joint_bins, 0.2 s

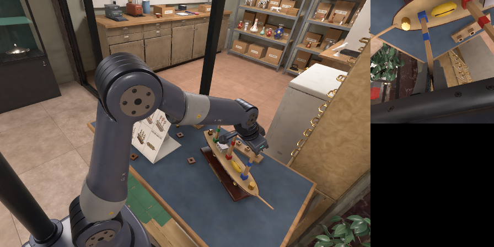R joints 17 24 86 -5 38 9, 580 -167 1010, 50 -21 -84, 38 92 0, 8. Torso joints 438. Base. Camera 18 -305 1506, 59 52 -62, 70 -71 8

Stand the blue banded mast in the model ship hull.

128 130 129 128 125 128 0 128 128 128 128
